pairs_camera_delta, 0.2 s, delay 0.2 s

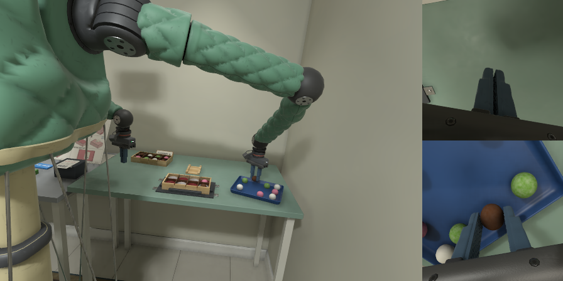R 240 201 1246, -8 96 26, -65 -25 72, 29. L -431 97 1128, -9 96 25, -90 -19 40, 2. Base. Camera 541, 9 -96 -26

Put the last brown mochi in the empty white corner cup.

R: position x=-72 y=-31 z=-18 rotation rx=-0.1 ry=+0.0 rz=+0.1 grip=-1 | L: position x=+0 y=+0 z=-1 rotation rx=+0.0 ry=+0.0 rz=+0.0 grip=+4 | base forward=+0 left=+0 turn_left=+0.0
